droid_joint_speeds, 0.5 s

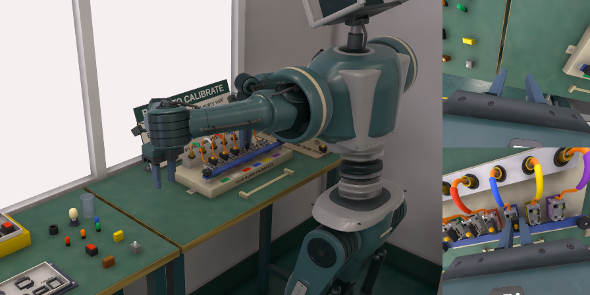R joints 68 23 -81 96 -110 93 -109, 438 -56 82, 0 0 -100, 1 -100 0, 14. L joints 110 78 -123 119 -93 76 -139, 364 358 126, 0 0 -100, 2 -100 0, 40. Torso joints 481. Base. Camera -692 1211 849, 64 -65 -42, -71 -70 0

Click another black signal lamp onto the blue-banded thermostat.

[0.02, 0.01, 0.02, 0.03, 0.02, 0.03, 0.02, 1.00, 0.00, 0.00, 0.00, 0.01, 0.00, 0.00, 0.00, 0.64, 0.000, 0.000, 0.000, 0.000]
